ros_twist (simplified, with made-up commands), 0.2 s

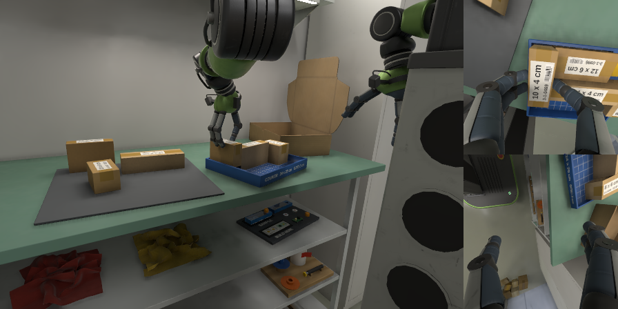R 174 -224 179, 34 0 -94, 94 0 34, 126, tips 0 -75 146, 12 74 147, -12 74 147. L 464 37 101, 1 1 -100, 28 -96 -1, 35, tips 0 26 145, 12 -26 147, -12 -26 146. Base. Camera -221 439 277, 82 -51 -27, -52 -85 4

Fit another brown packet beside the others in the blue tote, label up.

right_twist: {linear: {x: 0.000, y: 0.000, z: 0.000}, angular: {x: 0.00, y: 0.00, z: 0.00}}
right_gripper: {position: 0.126}
right_thumb: {thumb_x: 0.000, thumb_y: 0.000, thumb_z: 0.000}
right_index: {index_x: 0.000, index_y: 0.000, index_z: 0.000}
right_middle: {middle_x: 0.000, middle_y: 0.000, middle_z: 0.000}
left_twist: {linear: {x: 0.006, y: 0.010, z: -0.048}, angular: {x: 0.00, y: 0.00, z: 0.00}}
left_gripper: {position: 0.020}
left_thumb: {thumb_x: 0.000, thumb_y: 0.000, thumb_z: 0.000}
left_index: {index_x: 0.000, index_y: 0.000, index_z: 0.000}
left_middle: {middle_x: 0.000, middle_y: 0.000, middle_z: 0.000}
cmd_vel: {linear: {x: 0.000, y: 0.000}, angular: {z: 0.00}}
